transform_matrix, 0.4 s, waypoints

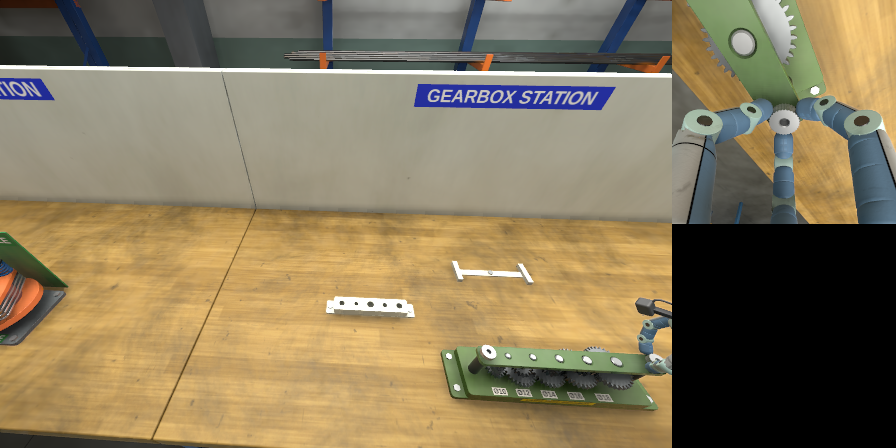R 292 -381 125, -1 0 -100, 56 -83 -1, 25, tips 0 -20 147, 18 10 147, -19 10 147. Base. Camera 58 215 646, 75 4 -66, 6 -100 0
matrix: 0.827 0.562 -0.007 0.292 0.562 -0.827 0.002 -0.381 -0.004 -0.006 -1.000 0.125; gripper: 0.025; thumb: 0.000 -0.020 0.147; index: 0.018 0.010 0.147; middle: -0.019 0.010 0.147
base: 0.000 0.000 0.000

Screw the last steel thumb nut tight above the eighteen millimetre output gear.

matrix: 1.000 0.016 -0.005 0.292 0.016 -1.000 0.006 -0.381 -0.005 -0.006 -1.000 0.124; gripper: 0.007; thumb: 0.000 -0.014 0.145; index: 0.012 0.007 0.144; middle: -0.013 0.007 0.144
